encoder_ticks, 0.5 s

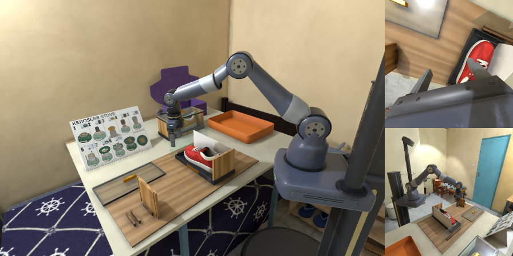R joints 3 57 54 0 69 -6, 652 -26 988, 0 0 -100, 6 -100 0, 89. Torso joints 581. Base. Camera 287 850 1480, 27 -87 -41, -96 -28 -4
2077,2694,2665,2048,2831,1980,89,581,0,0,2048

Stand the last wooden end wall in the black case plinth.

2050,2701,2655,2047,2836,2045,44,581,0,0,2048
